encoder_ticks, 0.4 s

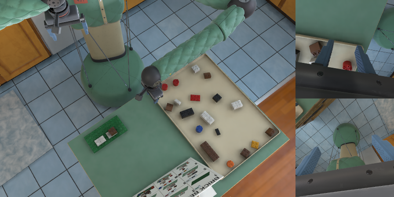R joints 116 40 -75 125 -56 103 -89, 490 -82 450, 0 0 -100, 0 -100 0, 110. L joints 95 51 -101 121 88 -82 1, 652 192 73, 0 0 -100, -93 -36 0, 47. Torso joints 658. Camera 1204 79 1335, -40 7 -91, 22 97 -3
3365,2506,1194,3470,1415,3218,1039,110,3127,2633,897,3426,3053,1115,2055,47,658

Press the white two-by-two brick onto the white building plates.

3365,2506,1194,3468,1415,3219,1038,110,3143,2772,878,3492,3043,1113,1972,47,658
